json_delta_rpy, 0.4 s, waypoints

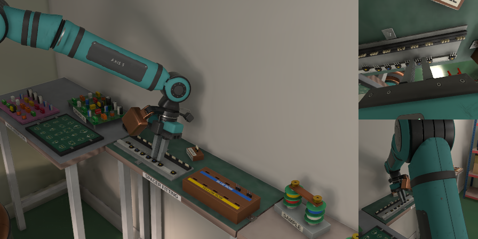R 799 141 29, -22 -26 -94, 78 -62 -1, 18. Base. Camera 959 -1019 764, -7 88 -46, 100 8 1

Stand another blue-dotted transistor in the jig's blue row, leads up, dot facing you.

{"arm": {"position": {"x": -0.4, "y": -0.3, "z": -7.3}}}
